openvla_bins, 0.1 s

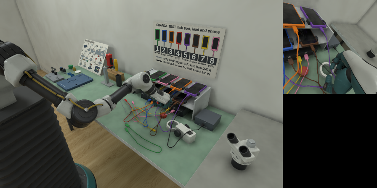R 117 74 945, 6 75 65, 99 3 -13, 8, tips 17 30 107, 18 64 108, 7 43 74, -10 40 66, -22 39 60. Base. Camera 1442, -4 -85 -52

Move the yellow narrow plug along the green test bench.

128 128 127 129 128 128 23 128 128 128 128 128 128 128 128 128 128 128 128 128 128 128 119 137 123
